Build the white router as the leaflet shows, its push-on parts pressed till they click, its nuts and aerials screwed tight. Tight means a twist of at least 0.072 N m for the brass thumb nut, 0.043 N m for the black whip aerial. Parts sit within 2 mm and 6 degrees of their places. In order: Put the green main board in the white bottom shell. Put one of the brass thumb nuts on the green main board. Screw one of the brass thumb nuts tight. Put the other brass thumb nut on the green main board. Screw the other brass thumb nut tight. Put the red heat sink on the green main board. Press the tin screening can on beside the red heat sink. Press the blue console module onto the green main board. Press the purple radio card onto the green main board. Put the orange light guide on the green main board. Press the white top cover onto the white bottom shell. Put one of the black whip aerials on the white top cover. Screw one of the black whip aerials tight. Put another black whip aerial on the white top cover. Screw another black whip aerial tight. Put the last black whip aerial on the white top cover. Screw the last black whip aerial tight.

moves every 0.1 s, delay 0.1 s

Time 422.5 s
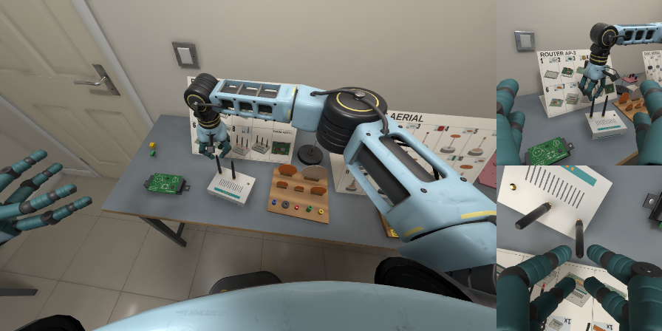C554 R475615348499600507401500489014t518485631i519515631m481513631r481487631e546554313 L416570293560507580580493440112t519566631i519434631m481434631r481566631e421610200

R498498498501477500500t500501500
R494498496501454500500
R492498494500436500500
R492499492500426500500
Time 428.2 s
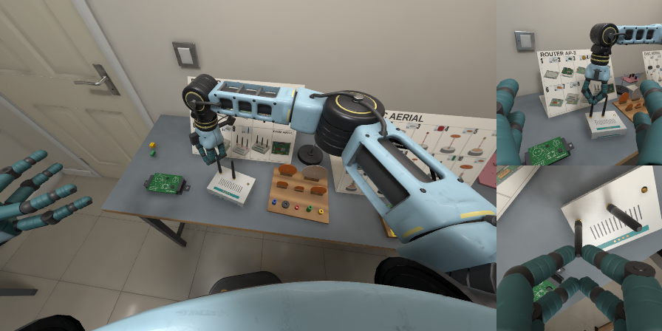C554 R472615341493600496547500412003t518490631i519509631m481506631r481493630e546556313 L416570293560507580580493440112t519566631i519434631m481434631r481566631e422610200

R500500510500579501500
R502499510500579501500e499494501
R505499510500579500500
R507500509500579500500
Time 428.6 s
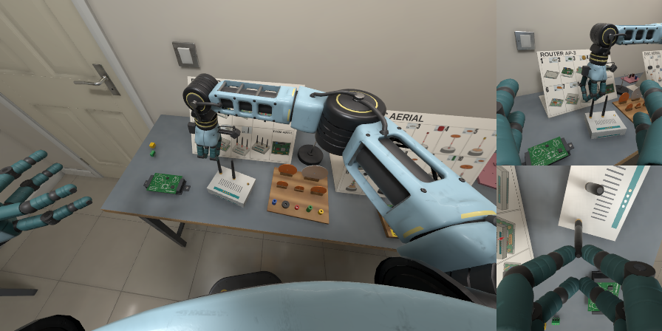C554 R471615345493600503466500406003t518490631i519509631m481506631r481493630e546554313 L416570293560507580580493440112t519566631i519434631m481434631r481566631e421610200

R508499508500578500500
R510500505500578500500
R511499504500574500500t501503499i500496498m500497499r500503499
R509500502500555500500t500501500i500499500m500499500r500501500
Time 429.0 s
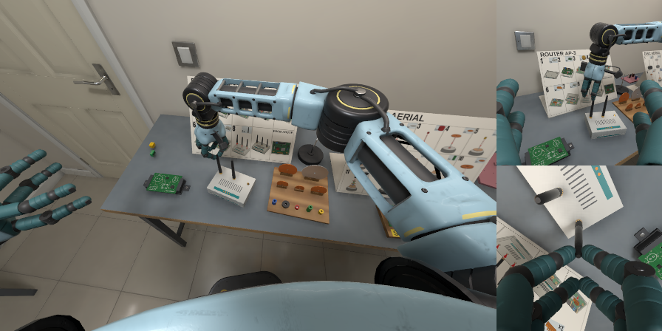C554 R474615347497600507408500461003t518490631i519509631m481506631r481493630e546553313 L416569293560507580580493440112t519566631i519434631m481434631r481566631e421610200

R506499500500533500500t500499500i500501500m500501500r500499500
Rt500496500i500503500m500503500r500497500
Rt500495500i500505500m500505500r500495500
hold
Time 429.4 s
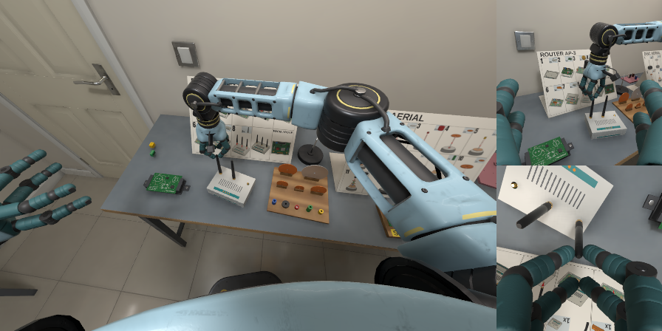C554 R475615348499600507401500489009t518487631i519512632m481509631r481491631e545553313 L416569293560507580580493440112t519566631i519434631m481434631r481566631e421610200

Rt500499500m500505500r500496500
Rm500504500r500497500
hold
Ri500500499
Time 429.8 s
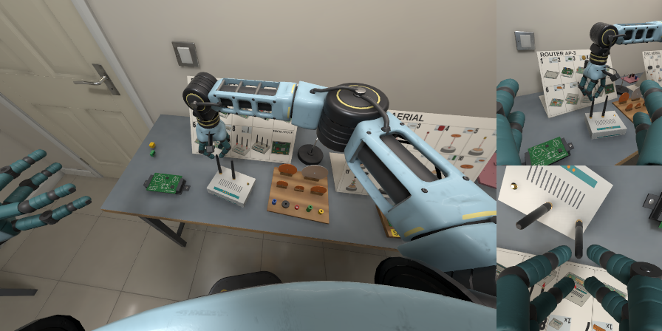C554 R475615348499600507401500489014t518485631i519515632m481514631r481486631e545553313 L416569293560507580580493440112t519566631i519434631m481434631r481566631e421610200

hold
hold
R498500498501477500500
R495500497501454500500
R493500495500434500500
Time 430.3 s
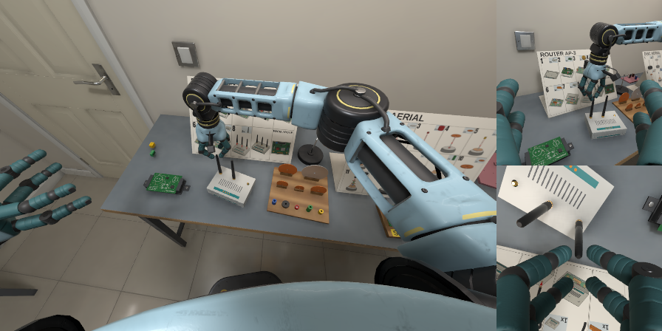C554 R474615347498600508404500472013t518485631i519515631m481514631r481486631e545553313 L416569293560507580580493440112t519566631i519434631m481434631r481566631e421610200

R492499493500426500500
R493499491500423501500
R494499489500422501500
R497500488500421500500
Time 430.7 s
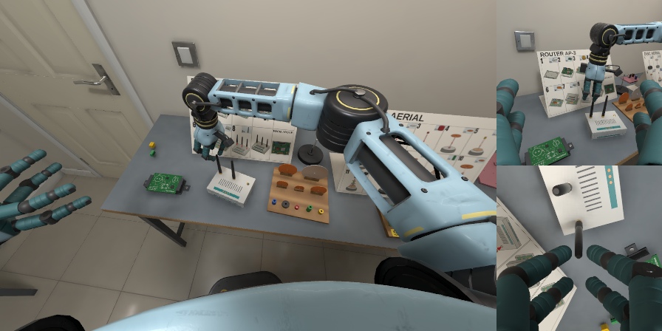C554 R471615345493600504453500412013t518485631i519515631m481514631r481486631e546553313 L416569293560507580580493440112t519566631i519434631m481434631r481566631e421610200

R500500488500421500500
R502500488500421500500
R504499488500422500500
R507499489500422500500
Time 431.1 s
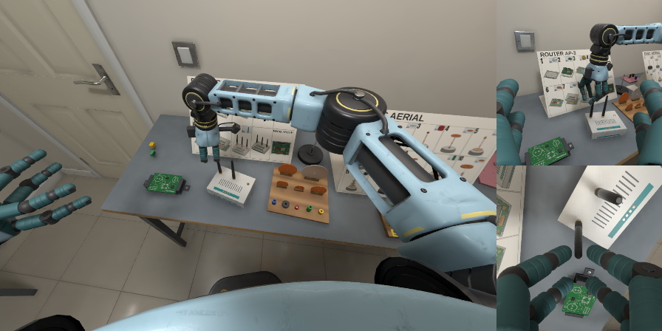C554 R471615342493600497535500406013t518485631i519515631m481514631r481486631e545554313 L416569293560507580580493440112t519566631i519434631m481434631r481566631e421610200

R509499490500422500500
R510499492500422501500
R511499494500421500500
R512499496500421500500
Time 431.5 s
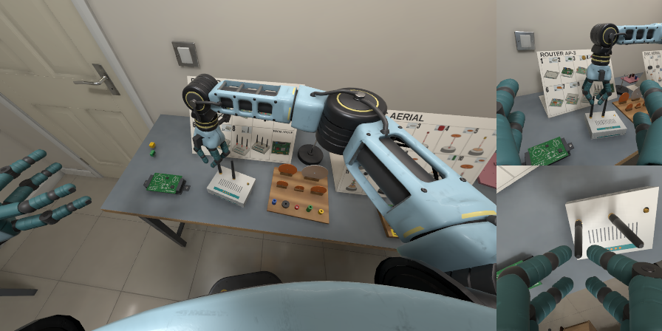C554 R474615339497600493593500463013t518485631i519515631m481514631r481486631e546555313 L416569293560507580580493440112t519566631i519434631m481434631r481566631e421610200

R513500498500421500500
R512500501499422500500
R512500503500422500500
R511499506500422500500
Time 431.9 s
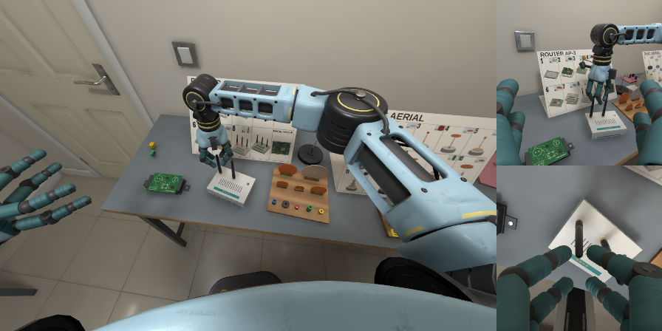C554 R477615339504600493590500544013t518485631i519515631m481514631r481486631e546554313 L416569293560507580580493440112t519566631i519434631m481434631r481566631e421610200

R509499507500421500500
R508499509500422500500
R505499510500422500500
R503500510500422500500
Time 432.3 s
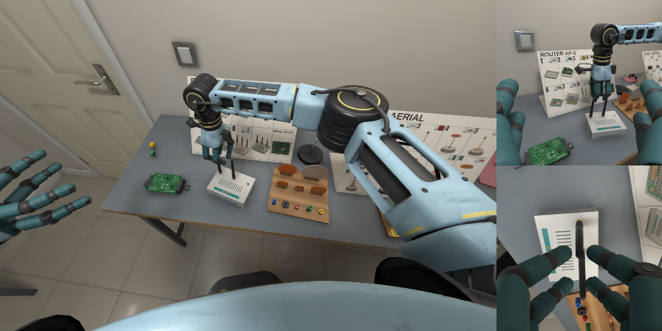C554 R480615342507600498528500596013t518485631i519515631m481514631r481486631e546553313 L416569293560507580580493440112t519566631i519434631m481434631r481566631e421610200

R501500510500421500500
R498499510500421500500
R496499509500425500500
R497499506500445500500
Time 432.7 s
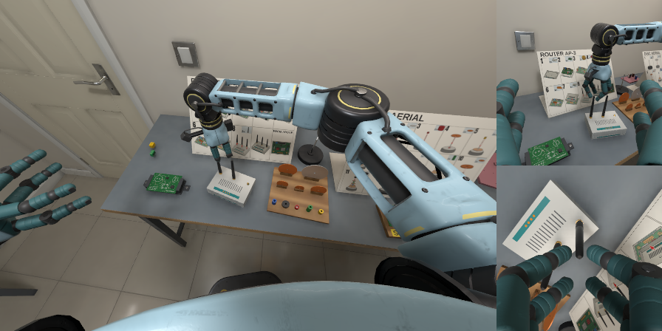C554 R479615346507600504447500585013t518485631i519515631m481514631r481486631e546553313 L416569293560507580580493440112t519566631i519434631m481434631r481566631e421610200

R499499503501468500500t501506500i500496500m500495500r500504500
R500499501501486500500
Rt500506499i500496500r500504500
Rt500506499i500496500m500495500r500504500
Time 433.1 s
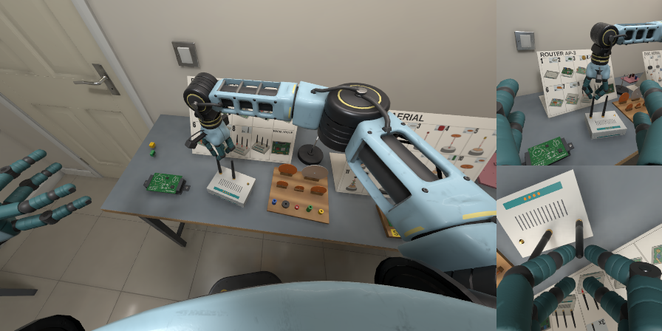C554 R478615347505600506426500567005t519490632i519512631m481510631r481489631e546553313 L416569293560507580580493440112t519566631i519434631m481434631r481566631e421610200

Rt500501499i500496500m500495500r500504500
Ri500501500m500495500r500504500
Ri500501500r500504501
Rt500504499i500496499m500497499r500502499
R502500498500504500500t500505499i500493498m500496498r500504498
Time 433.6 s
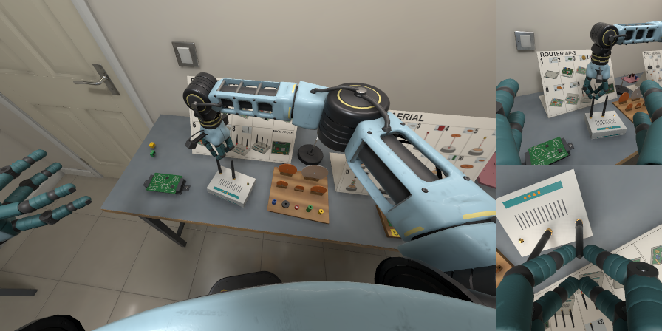C554 R478615347505600506425500567006t519490631i519512631m481506632r481493632e546553313 L416569293560507580580493440112t519566631i519434631m481434631r481566631e421610200

R504500496500523500500
R505500493500546500500
R506499491500564500500t500504498m500496498
R505499489500574500500
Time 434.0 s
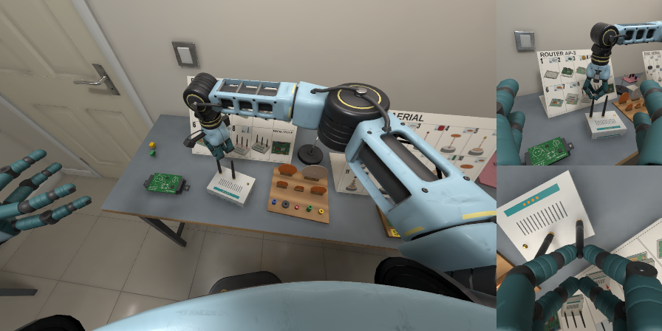C554 R479615346507600504446500584003t519491631i519511631m481506631r481493631e546553313 L416569293560507580580493440112t519566631i519434631m481434631r481566631e421610200

R503499488500577500500
R501500488500578500500
R498500488500578500500
R496500489500578500500
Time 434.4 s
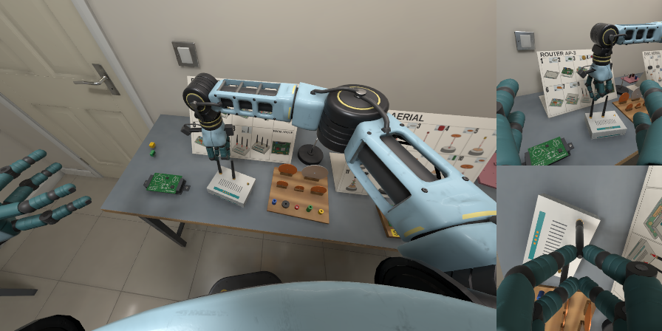C554 R480615342508600498524500597003t519491631i519510631m481506631r481493631e546554313 L416569293560507580580493440112t519566631i519434631m481434631r481566631e421610200

R494499490500579500500
R493499492500579500500
R491499494500579500500
R491499496500578500500
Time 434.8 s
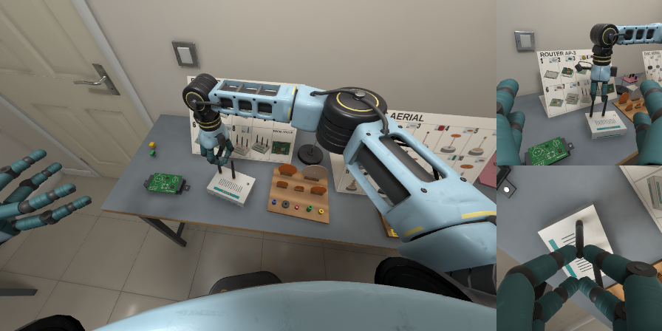C554 R477615339504600493588500547003t519491631i519510631m481506631r481493631e546555313 L416569293560507580580493440112t519566631i519434631m481434631r481566631e421610200

R490500498500578500500
R490500500500578500500
R491500503500579500500
R492499505500579500500
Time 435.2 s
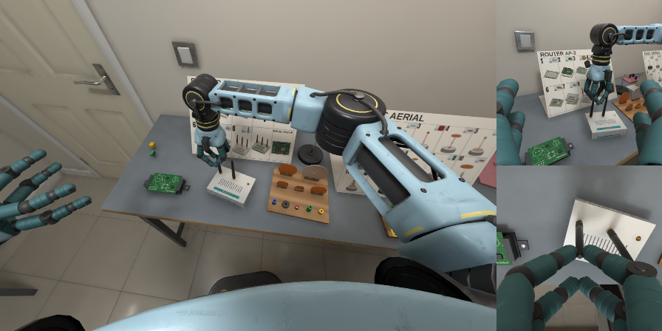C554 R474615339498600492594500466003t519491631i519510631m481506631r481493631e546555313 L416569293560507580580493440112t519566631i519434631m481434631r481566631e421610200

R493499507500579500500
R495499508500578500500
R497499509500578500500
R499499510501578500500
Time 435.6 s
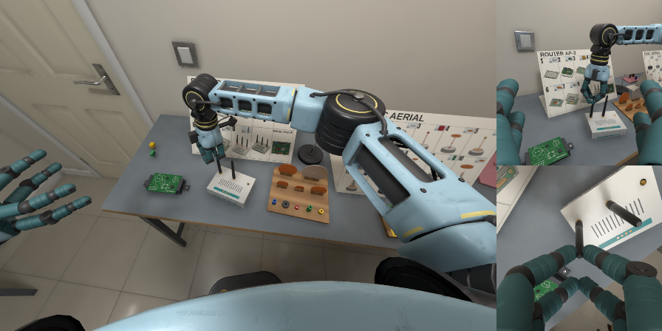C554 R471615342493600496538499407003t519491631i519510631m481506631r481493631e545555313 L416569293560507580580493440112t519566631i519434631m481434631r481566631e421610200

R502500510501579500500
R504499510500579500500
R506499509500579501500
R508499508500578501500
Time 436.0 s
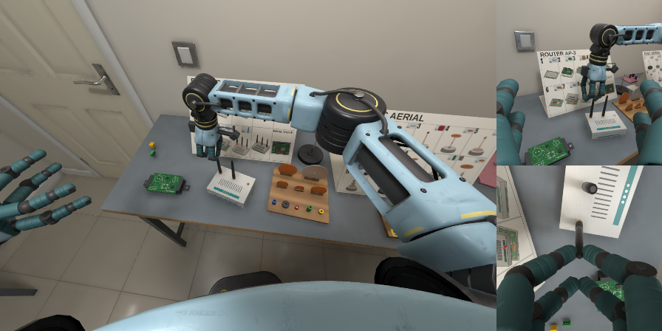C554 R471615345493600503456500410003t519491631i519510631m481506631r481493631e545554313 L416569293560507580580493440112t519566631i519434631m481434631r481566631e421610200

R510499506500578500500
R511499504500575500500t500503499i500496499m500497499r500503499
R509499502500556500500t500501500i500499500m500499500r500501500
Rt500499500i500501500m500501500r500499500
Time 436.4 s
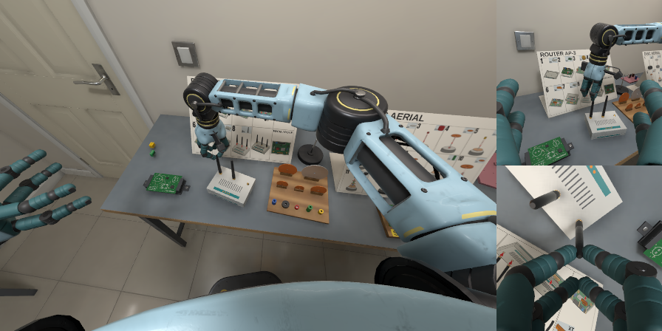C554 R474615347497600507405500470004t519491631i519510631m481506631r481493631e546554313 L416569293560507580580493440112t519566631i519434631m481434631r481566631e421610200

Rt500497500i500503500m500503500r500497500
Rt500495500i500505500m500505500r500495500
R501500499
Rt500498500i500502500m500506500r500496500
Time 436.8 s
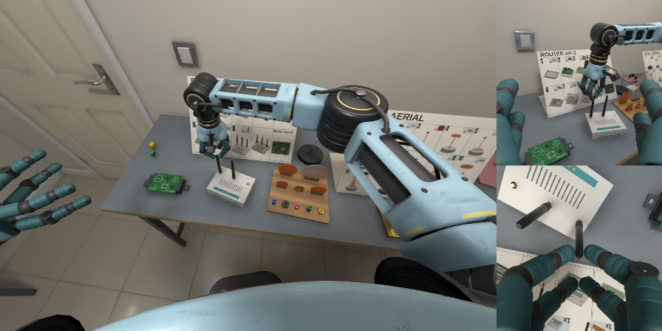C554 R475615348499600508401500489011t519487631i519514632m481509631r481489631e546554313 L416569293560507580580493440112t519566631i519434631m481434631r481566631e421610200

Rr500497500
hold
hold
R498499498500477500500
